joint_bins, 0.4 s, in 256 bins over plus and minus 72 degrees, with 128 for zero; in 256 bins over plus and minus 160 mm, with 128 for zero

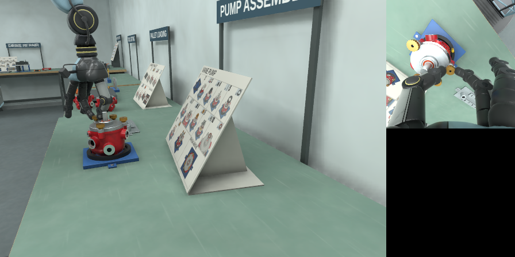R joints 49 17 35 137 -19 30 -123, 468 -124 134, 1 0 -100, -56 83 -1, 18, tips 0 -22 176, 30 96 176, 0 19 178, -30 96 176. Torso joints 528. Base. Camera 378 -1063 338, 40 87 -28, 91 -42 -2

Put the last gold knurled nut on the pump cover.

112 126 110 128 137 127 192 5 128 128 128 128 128 128 128 128 128 128 128 128 128 128 128 128
